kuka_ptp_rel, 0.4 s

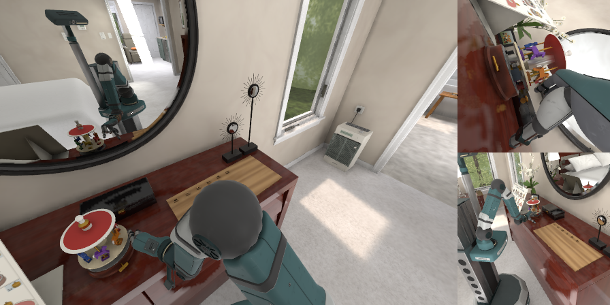R joints -61 30 135 -67 -30, 330 482 60, 61 48 -64, -1 81 59, 67, tips 15 -11 123, 16 100 126, 6 43 74. Torso joints 489. Base. Camera 27 173 675, 80 0 -60, 0 -100 0

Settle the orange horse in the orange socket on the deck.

PTP_REL {A1 -1.04, A2 1.80, A3 -2.03, A4 0.28, A5 -0.01}
GRIP(67.9)
